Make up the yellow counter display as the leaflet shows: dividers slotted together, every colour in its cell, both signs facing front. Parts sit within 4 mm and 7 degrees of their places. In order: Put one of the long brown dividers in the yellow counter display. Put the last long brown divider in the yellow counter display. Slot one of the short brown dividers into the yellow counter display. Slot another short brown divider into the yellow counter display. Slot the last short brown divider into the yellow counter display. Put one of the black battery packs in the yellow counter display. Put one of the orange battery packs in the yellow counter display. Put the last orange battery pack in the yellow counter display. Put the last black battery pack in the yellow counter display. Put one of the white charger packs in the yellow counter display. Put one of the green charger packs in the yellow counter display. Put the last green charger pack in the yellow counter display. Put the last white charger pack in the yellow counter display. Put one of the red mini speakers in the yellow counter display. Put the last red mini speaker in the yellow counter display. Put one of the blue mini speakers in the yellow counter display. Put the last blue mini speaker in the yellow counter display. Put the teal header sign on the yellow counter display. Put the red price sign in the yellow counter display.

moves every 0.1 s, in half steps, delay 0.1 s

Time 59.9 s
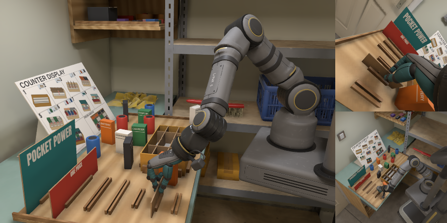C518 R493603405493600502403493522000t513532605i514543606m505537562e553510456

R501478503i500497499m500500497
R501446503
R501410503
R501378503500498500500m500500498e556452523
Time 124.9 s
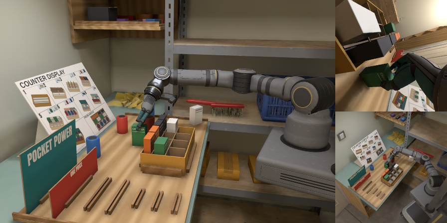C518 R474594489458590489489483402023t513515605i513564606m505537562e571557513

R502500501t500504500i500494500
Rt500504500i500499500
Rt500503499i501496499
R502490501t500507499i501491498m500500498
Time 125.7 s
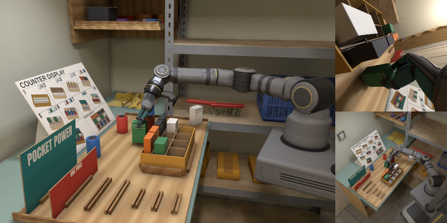C518 R474590489457590489489483402017t513518605i514558605m505537560e572556513

R523358488499534502500m500500497
R534368482497554501500
R544388476497568501500
R548412471496576500500m500500498
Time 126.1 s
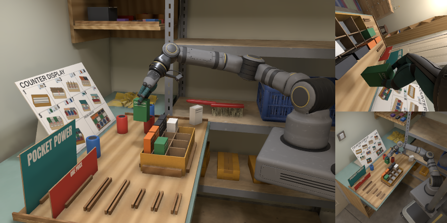C518 R477568487456590498470483406017t513518604i513558605m505537557e578545516

R549432469495578502500
R549444469494580504500e597350449
R549452469497580503500m500500498e587334403
R549456469497580503500e577326353
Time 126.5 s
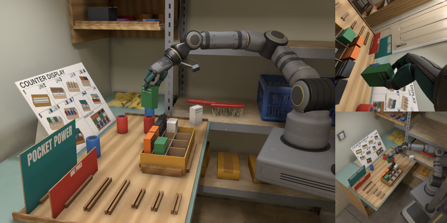C518 R484557484457589514436481425017t513518604i513558605m505537555e595523515

R547458468497580503500e564338307
R547464468497580503500e551372284
R545478468497582501500e534418311
R543500469497582501500e514458362
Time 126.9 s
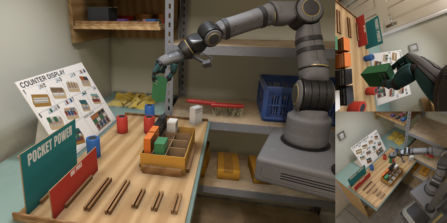C518 R494548479467589532408478467017t513518604i513558605m505537553e608496488

R541520472499580502500e495482412
R533546480500570504500e479492440
R524578485502550505500
R513606490501530503500
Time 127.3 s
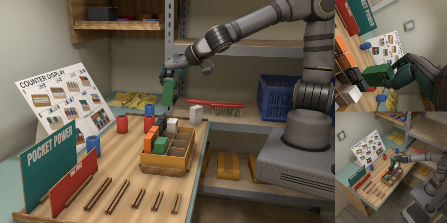C518 R501553475483589542403477508017t513518604i513558605m505537553e609491469

R506620496
R502612501
R502590501
R504558502
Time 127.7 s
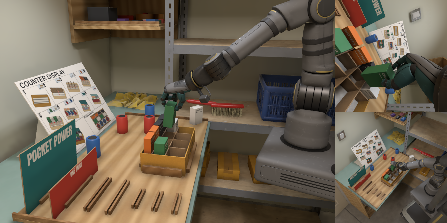C518 R502572474486588545404476517017t513518604i513558605m505537553e601491455

R503530503
hold
hold
hold
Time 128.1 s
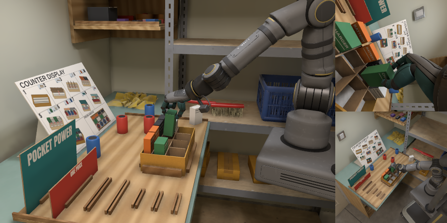C518 R502577474486589544404476517017t513518604i513558605m505537553e597493448

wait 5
R497502501499502497500
R495510502498504495500
R495524502
R497538503
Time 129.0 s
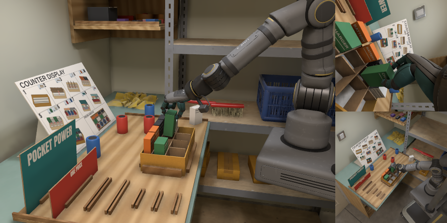C518 R502578474487589544404478518017t513518604i513558605m505537553e596494447

R498548504
R498552504e469524456
R499546502
R501536503
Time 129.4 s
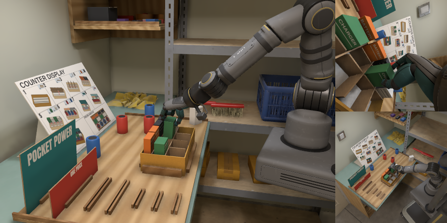C518 R501585474489589544404479519017t513518604i513558605m505537553e591497440

R501522503
R501512503
R499506502
hold
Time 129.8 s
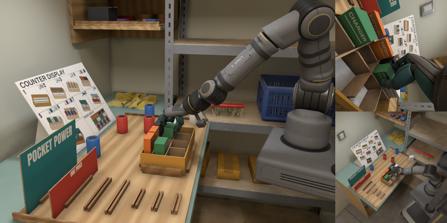C518 R501590474489589544404479519017t513518604i513558605m505537553e589499437

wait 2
R501498503t501506499i501495499
Rt500501500i500499500
R504498502t500499500i500501500
R504496502t500498500i500501500
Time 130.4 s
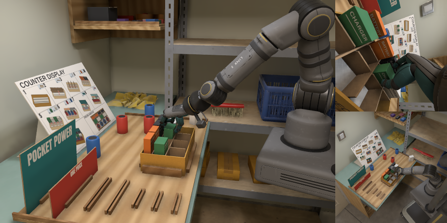C518 R501590474489589544404479519018t513518604i513559605m505537553e588500436

R502488501t500498500i500502500
R501478503t500497500i500503500
R499460502i500503500
R499448502t500499500
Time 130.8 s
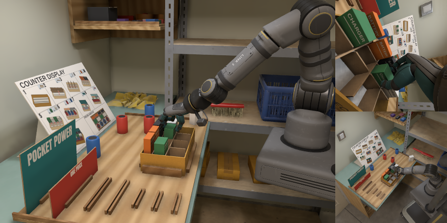C518 R502589474489589544404479519021t513515604i513561605m505537553e590499437

R499448502
R501460503i500501500m500499504
R501476503i500501500m500499506
Ri500501500m500499506
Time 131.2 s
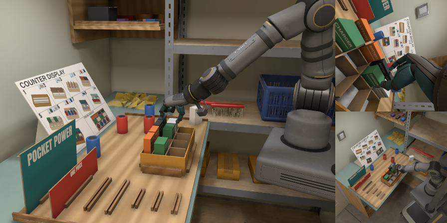C518 R502581474489589544404479519023t513514604i513563605m505537554e594495443

Ri500501500m500501505
Rm500501503
hold
Rm500500501
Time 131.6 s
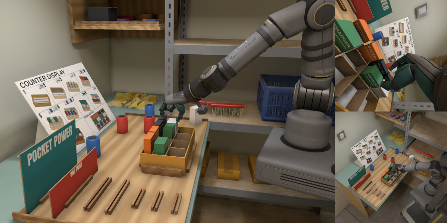C518 R502579474489589544404479519024t513514604i513564605m505537562e595495445

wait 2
R499498502
Re508506517
Re515512526
R501498503e520522538
Re525528542
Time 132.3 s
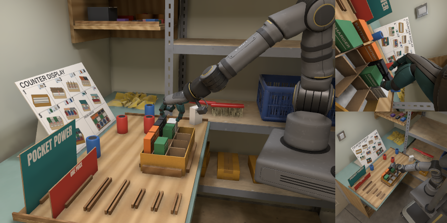C518 R502579474489589544404479519024t513514604i513564605m505537562e596495446

Re526534545
Re526538545
Re524540544
Re520540539
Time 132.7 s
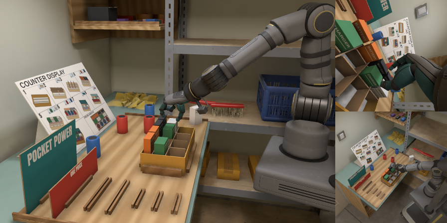C518 R502579474489589544404479519024t513514604i513564605m505537562e600500453

R500500500e518536532
R499500502e513530525
Re508522517
hold
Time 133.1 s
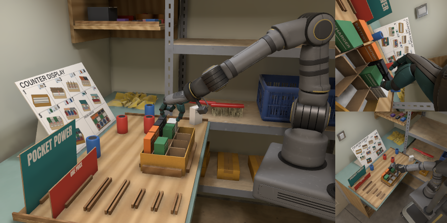C518 R502579474489589544404479519024t513514604i513564605m505537562e603507459

hold
hold
hold
R504494511497502501500
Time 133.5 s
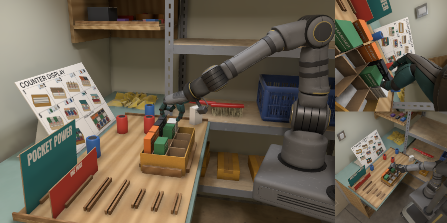C518 R502579474489589544404479519024t513514604i513564605m505537562e603508460

R510488522497504501500t500497500i500503500
R524490554494510504500t500496500i500505500
R535500588493518506500e531502558
R548510618492524507500e537504560
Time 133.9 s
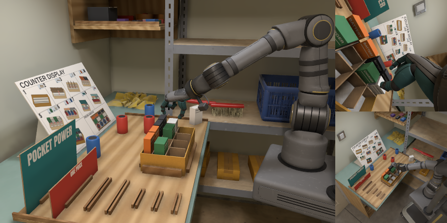C518 R503578477489590543405478521027t513512604i513567605m505537562e605508464

R554514634494528508500e540506553
R557514637493530510500t500499500e542508547
R558516640493530510500e538510537
R559516642493532510500e532508525
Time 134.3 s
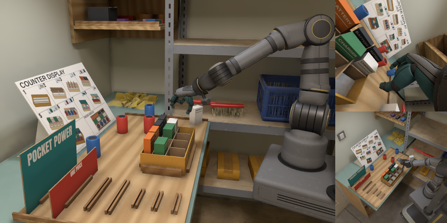C518 R512580500491591540411475538030t513510604i513569605m505537562e611509474

R559516642493530510500e523506517
R559516642495532511500e514502508
R558514640495530511500e501500498
R556514635497530512500
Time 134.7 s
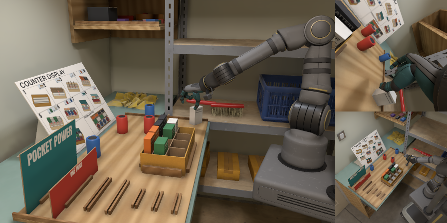C518 R522583523492592538421471553030t513510604i513569605m505537562e616510478

R551512621498526510500
R539514594499520508500
R526512564498514504500
R514510533499508502500
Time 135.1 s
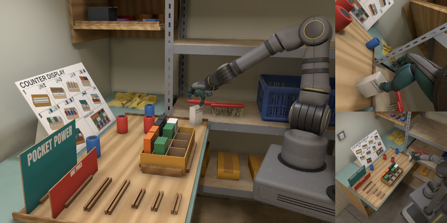C518 R529585541492593537430468564030t513510604i513569605m505537562e614510478

hold
R501502503
hold
hold
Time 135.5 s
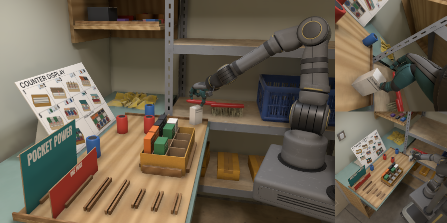C518 R531586545493593537432468566030t513510604i513569605m505537562e614511480

R499500502
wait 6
R498500499
hold
hold
hold
R499510502
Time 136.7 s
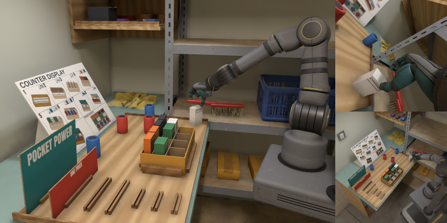C518 R531586545493593537432468566030t513510604i513569605m505537562e614511480

R499522502
R499536502
R500544500t500503500i500497500
R500544500t500505500i500495500
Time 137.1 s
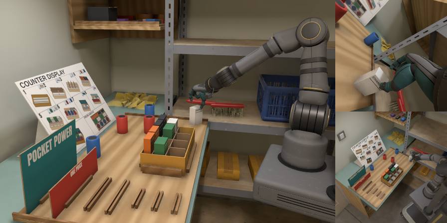C518 R531589545493593537432468566030t513510604i513569605m505537562e614512484

R500538500t500505500i500495500
R500526500t500505500i500495500
Rt500504500i500495500
Rt500504500i500495500
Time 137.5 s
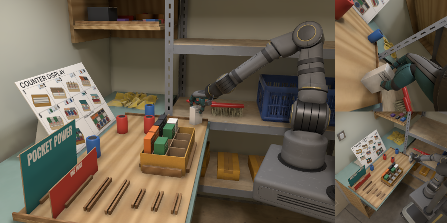C518 R531595545493593537432468566024t513514604i513564605m505537562e615515491

Rt500504500i500495500
Rt500501500i500498500
Rt500505499i501494499m500500499
R499490502t500509498i501490498m500500497
R499476502t500511498i501489497
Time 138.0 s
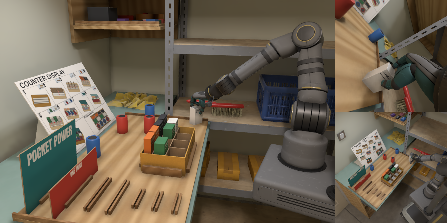C518 R531596545493593537432468566019t513517605i513560606m506537562e615515491

R498446499t501512498i501488498m500500497
R494412495i501489498m500500497e483460400
R477390483502496501500e496468411
R452382465502490501500m500500497e513486456
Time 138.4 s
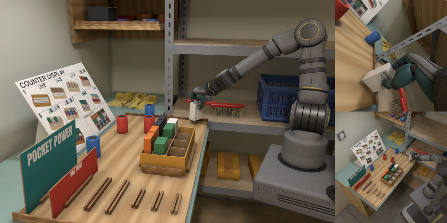C518 R531591545493593537432468566017t513518604i513559605m506537558e614512483

R428392446501484503500e516500494
R406412427501480503500
R392434412501478503500m500500498
R386448403501474503500
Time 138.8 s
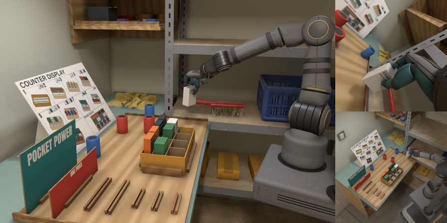C518 R521571537489592537428467561017t513518605i512559606m506537555e615510478

R388452397501474503500
R399454389501472503500m500501499
R415452377503472503500
R435452366503472503500e489498491
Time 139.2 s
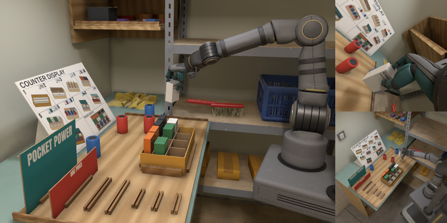C518 R505563523484592536421466552017t513518605i512559605m506537554e607509474

R458452359503472503500e505500498
R480454353500472504500
R500456353500472504500
R516456352500474504500
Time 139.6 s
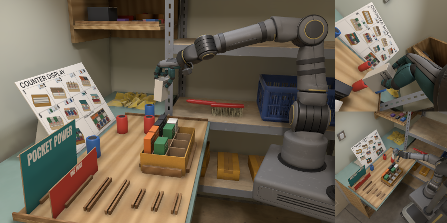C518 R494556500477591535415464538018t513518605i512559605m506538553e606509474

R525470351501474503500
R528494355501474503500
R526536374499478502500
R518582410499484502500
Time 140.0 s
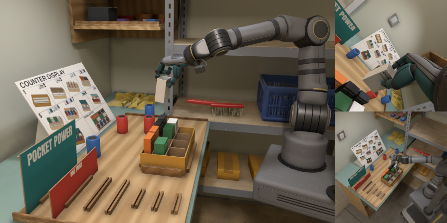C518 R497549472469590531411461523018t513518605i512559605m506538553e610510478

R510614448
R504628477
R501618494
R502592501
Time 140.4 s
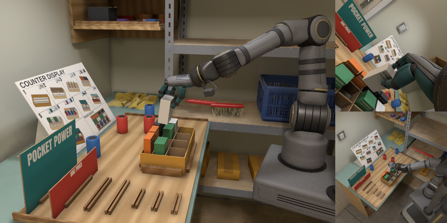C518 R499565460466590529410460517018t513518605i512559605m506538553e608509473

R501562503
R501532503
hold
hold
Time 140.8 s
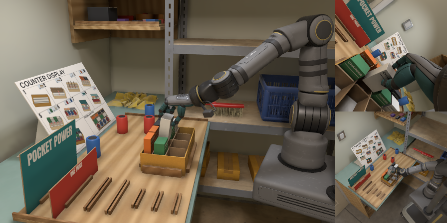C518 R499578460466590528410461516018t513518605i512559605m506538553e605508465

hold
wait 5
R497504501499498493500
R496510500499498488500
R496524498499498488500
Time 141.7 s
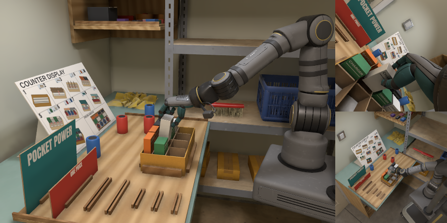C518 R499578460467590528409461516018t513518605i512559605m506538553e605508465

R498538499t500512497i502489497
R500550500
R499552502
R498544504
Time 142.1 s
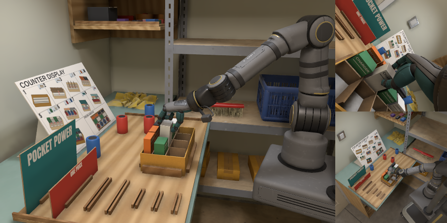C518 R499584459471592527407466516018t513518604i513558605m506538553e603508459

R501536503e483506468
R501524503
R501514503
hold
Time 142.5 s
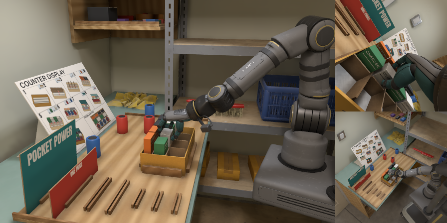C518 R498590459471592527407466516018t513517604i513558605m506538553e600509452

hold
hold
Rt501509498i501492498
Rt500503500i500497500
R502498501t500499500i500501500
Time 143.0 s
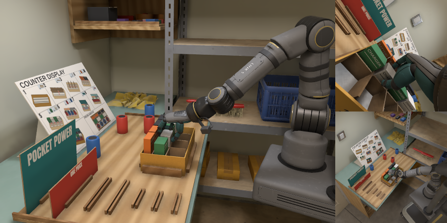C518 R498591460471592527407466516018t513517604i513558605m506538553e600510451

R502494501t500499500i500501500
R504482502t500498500i500502500
R501464503t500498500i500502500
R499430506t500497500i500503500
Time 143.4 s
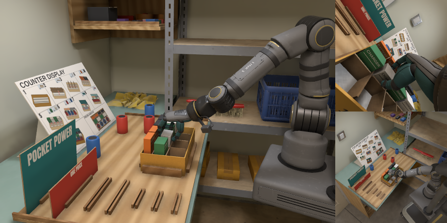C518 R499590459471592527407466516021t512515604i513561605m506538553e600509452

R499400517497502501500t500499500
R499392550492506499500i500502500m500499503e542500607
R499404590488512497500t500499500i500503500m500500505
R496442625482518496500t500494500i500508500m500500505
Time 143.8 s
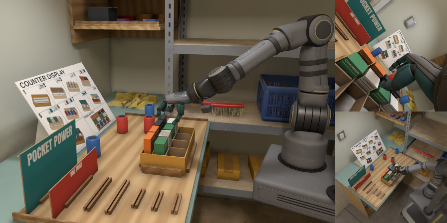C518 R499575463471592526408466518024t512513604i513563605m506537555e606508466

R493478644480522495500t500490500i500512500m500500505
R484508644479522497500m500500504
R474514635480522500500m500499504e468502503
R456514627479524502500e451516546
